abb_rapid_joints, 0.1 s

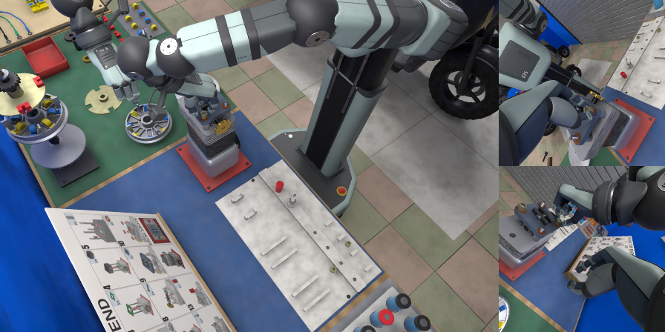R joints 116 11 35 50 -4 -68 -80, 614 -76 294, -1 0 -100, -1 100 0, 11, tips 13 23 104, 13 56 106, 5 37 63, -8 34 56. L joints 114 -15 19 43 -20 -109 -149, 505 29 262, 0 0 -100, 96 -27 0, 2, tips 13 -29 104, 13 -50 106, 6 -38 53, -9 -36 47. Torso joints 825. Base. Camera 723 452 880, -31 -37 -88, -80 59 4
T_ROB_R: MoveAbsJ [116.2,10.7,34.6,49.8,-4.1,-67.9,-79.9], vmax, fine, tool0;
T_ROB_R: g_MoveTo 10.7;
T_ROB_R: Set_thumb [12.7,22.9,104.5];
T_ROB_R: Set_index [12.7,55.6,105.8];
T_ROB_R: Set_middle [5.4,36.8,62.6];
T_ROB_R: Set_ring [-8.1,33.6,55.6];
T_ROB_L: MoveAbsJ [113.9,-14.7,19.3,42.8,-20.1,-108.8,-149.2], vmax, fine, tool0;
T_ROB_L: g_MoveTo 2.2;
T_ROB_L: Set_thumb [13.1,-29.2,104.2];
T_ROB_L: Set_index [13.0,-50.2,105.8];
T_ROB_L: Set_middle [5.6,-37.8,52.6];
T_ROB_L: Set_ring [-9.1,-36.0,46.5];
Set_torso [824.7];
Set_base [0.0,0.0,0.0];

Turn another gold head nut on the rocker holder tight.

T_ROB_R: MoveAbsJ [116.3,10.8,34.6,49.7,-4.1,-68.0,-79.9], vmax, fine, tool0;
T_ROB_R: g_MoveTo 10.6;
T_ROB_R: Set_thumb [12.6,22.9,104.5];
T_ROB_R: Set_index [12.7,56.1,105.6];
T_ROB_R: Set_middle [5.4,36.9,62.7];
T_ROB_R: Set_ring [-8.1,33.5,55.3];
T_ROB_L: MoveAbsJ [114.7,-14.9,19.3,43.3,-18.0,-108.6,-150.9], vmax, fine, tool0;
T_ROB_L: g_MoveTo 2.8;
T_ROB_L: Set_thumb [13.1,-28.2,104.2];
T_ROB_L: Set_index [13.0,-51.2,105.8];
T_ROB_L: Set_middle [5.6,-37.3,53.2];
T_ROB_L: Set_ring [-8.6,-35.5,46.9];
Set_base [0.2,0.0,0.0];
